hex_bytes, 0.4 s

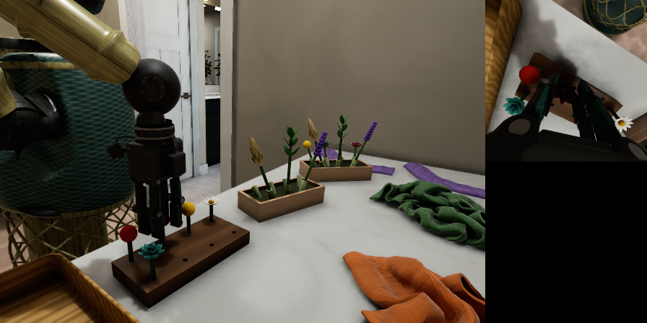R -141 254 466, 0 100 0, 44 0 90, 35. Camera 334, 1 29 96, 100 -2 0

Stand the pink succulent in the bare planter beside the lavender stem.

8188685A18197FB7FFB4B
